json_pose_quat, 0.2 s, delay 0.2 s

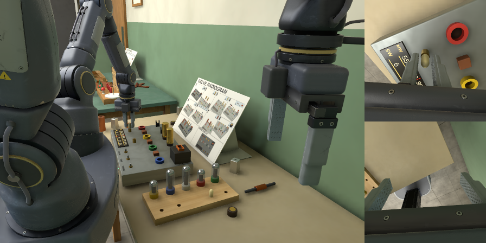R 421 -336 374, 0 0 -100, -21 -98 0, 110. L 228 555 86, 0 0 -100, 94 -35 0, 21. Base. Camera 205 -620 538, 21 91 -35, 97 -22 1
{"right": {"position": [0.421, -0.336, 0.374], "rotation": [0.002, -0.994, 0.108, 0.001], "gripper": 0.110}, "left": {"position": [0.228, 0.555, 0.086], "rotation": [0.001, 0.822, 0.570, -0.001], "gripper": 0.021}, "base": [0.000, 0.000, 0.000]}

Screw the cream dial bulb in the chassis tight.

{"left": {"rotation": [0.000, 0.460, 0.888, -0.001]}}
